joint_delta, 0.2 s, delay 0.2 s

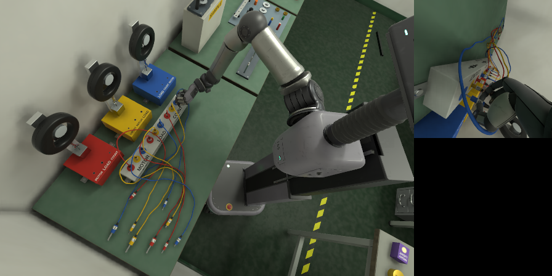R joints 119 41 -13 104 -78 61 -63, 495 -295 84, 87 -12 -49, 16 99 4, 1, tips 15 29 90, 16 46 92, 5 38 54, -9 35 48. Torso joints 815. Base. Camera 474 205 891, -15 -36 -92, -99 -2 17

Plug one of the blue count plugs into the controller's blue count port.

R484501508491501500501499t500504498i500495498m500500500r500500500
